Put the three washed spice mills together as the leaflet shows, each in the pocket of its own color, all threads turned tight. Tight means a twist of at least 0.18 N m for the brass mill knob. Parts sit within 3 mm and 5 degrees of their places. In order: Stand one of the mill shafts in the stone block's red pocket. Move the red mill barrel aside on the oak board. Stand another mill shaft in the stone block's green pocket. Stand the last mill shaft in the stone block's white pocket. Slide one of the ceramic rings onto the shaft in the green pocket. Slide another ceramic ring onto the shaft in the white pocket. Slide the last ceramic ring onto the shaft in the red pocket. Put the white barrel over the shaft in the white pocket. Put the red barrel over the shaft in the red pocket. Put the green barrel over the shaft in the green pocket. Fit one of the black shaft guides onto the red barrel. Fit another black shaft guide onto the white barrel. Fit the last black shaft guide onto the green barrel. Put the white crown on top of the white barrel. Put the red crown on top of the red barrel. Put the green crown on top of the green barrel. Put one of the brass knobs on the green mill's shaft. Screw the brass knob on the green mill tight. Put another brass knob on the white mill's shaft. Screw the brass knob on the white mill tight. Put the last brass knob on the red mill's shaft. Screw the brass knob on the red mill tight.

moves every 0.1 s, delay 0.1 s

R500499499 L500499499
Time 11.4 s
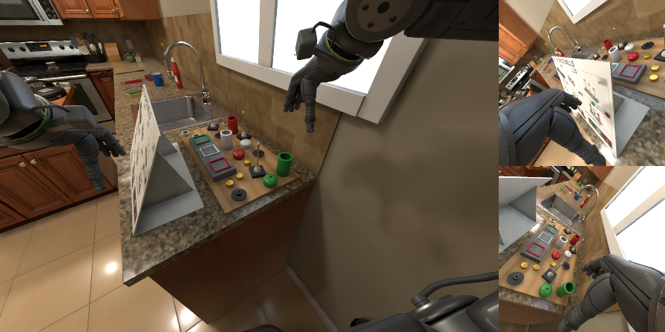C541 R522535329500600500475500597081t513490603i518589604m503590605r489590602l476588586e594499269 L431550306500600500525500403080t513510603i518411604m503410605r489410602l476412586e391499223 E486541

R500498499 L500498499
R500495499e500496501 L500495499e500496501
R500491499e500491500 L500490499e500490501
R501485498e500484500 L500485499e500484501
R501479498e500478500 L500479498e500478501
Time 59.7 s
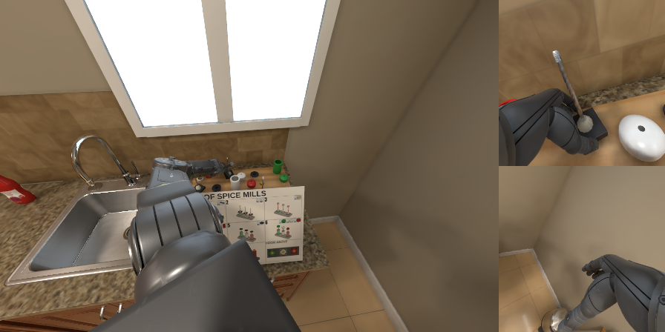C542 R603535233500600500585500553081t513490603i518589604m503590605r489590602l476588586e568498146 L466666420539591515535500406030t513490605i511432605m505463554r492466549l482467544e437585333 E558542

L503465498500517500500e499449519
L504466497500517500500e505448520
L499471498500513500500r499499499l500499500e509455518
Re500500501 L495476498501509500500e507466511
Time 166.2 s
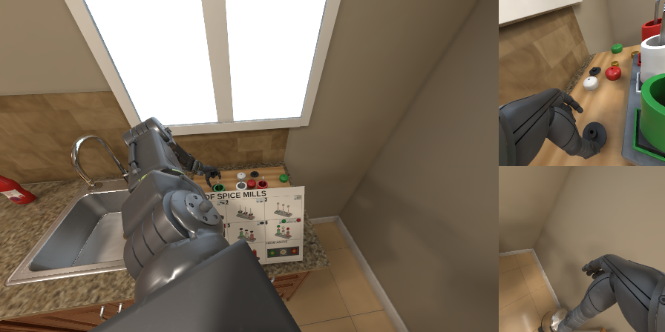C542 R603535233500600500585500553081t513490603i518589604m503590605r489590602l476588586e568498146 L452657395522596484443500418037t512495604i513427606m505463562r491466555l482467550e432558338 E558542

hold
hold
hold
L500491498
L500481498
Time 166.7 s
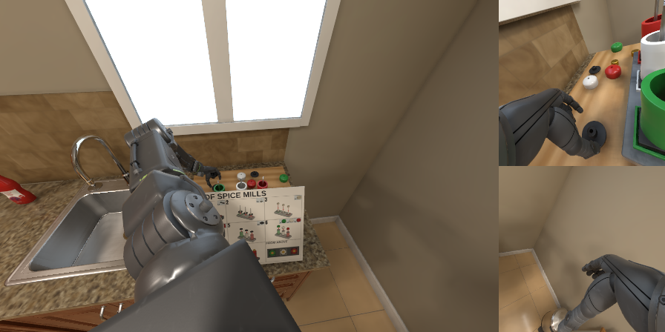C542 R603535233500600500585500553081t513490603i518589604m503590605r489590602l476588586e569498146 L452658395521597485442500418037t512495604i513427606m505463562r491466555l482467550e433558338 E558542

L499466499
L499453498
L500442498
L500435498
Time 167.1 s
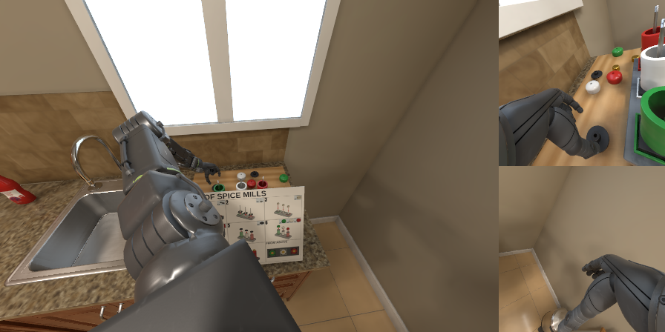C542 R603535233500600500585500553081t513490603i518589604m503590605r489590602l476588586e568498146 L452650395521597485442500418037t512495604i513427606m505463562r491466555l482467550e429552336 E558542

L500431498e485453480
L500430499
L500433499
L500439499
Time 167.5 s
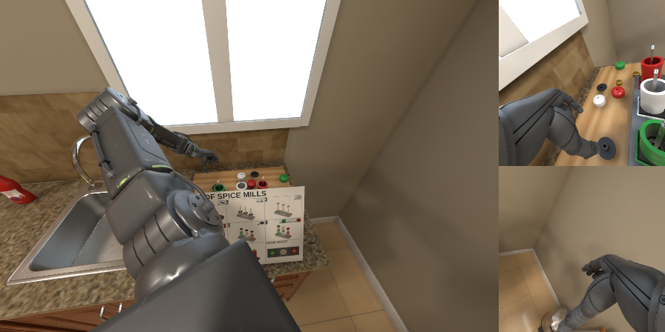C542 R604535233500600500585500553081t513490603i518589604m503590605r489590602l476588586e569498146 L452629395521597486443500418037t512495604i513427606m505463562r491466555l482467550e424537330 E558542

L500451498
L500464498
L500479498
hold
